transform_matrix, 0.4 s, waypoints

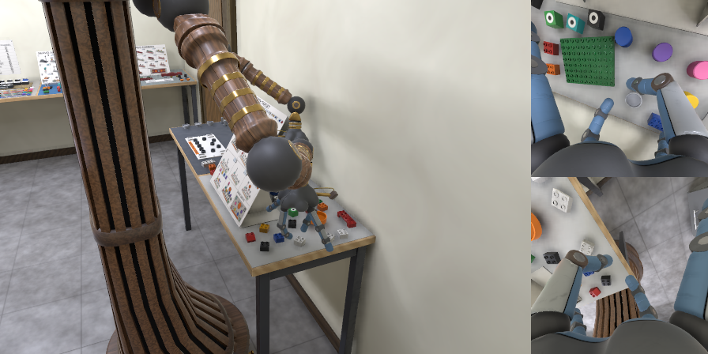R 395 -272 118, 0 0 -100, -96 -27 0, 41, tips 0 -31 179, 146 0 157, 0 30 179, -145 0 159. L 618 218 90, -18 -29 -94, -86 51 0, 41, tips 0 30 179, 146 0 157, 0 -30 179, -146 0 157. Base. Camera -111 -1227 864, 34 82 -45, 92 -38 0
right matrix: 0.272 -0.962 0.001 0.395 -0.962 -0.272 0.001 -0.272 -0.001 -0.001 -1.000 0.118; gripper: 0.041; thumb: 0.000 -0.031 0.179; index: 0.146 0.000 0.157; middle: 0.000 0.030 0.179; ring: -0.145 0.000 0.159
left matrix: -0.481 -0.859 -0.177 0.618 -0.808 0.513 -0.290 0.218 0.340 0.004 -0.940 0.090; gripper: 0.041; thumb: 0.000 0.030 0.179; index: 0.146 0.000 0.157; middle: 0.000 -0.030 0.179; ring: -0.146 0.000 0.157
base: 0.000 0.000 0.000

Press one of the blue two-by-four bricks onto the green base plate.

right matrix: 0.272 -0.962 0.001 0.396 -0.962 -0.272 0.000 -0.271 0.000 -0.001 -1.000 0.118; gripper: 0.042; middle: 0.000 0.031 0.179; ring: -0.146 0.000 0.158
left matrix: -0.479 -0.860 -0.175 0.617 -0.810 0.510 -0.289 0.219 0.338 0.003 -0.941 0.090
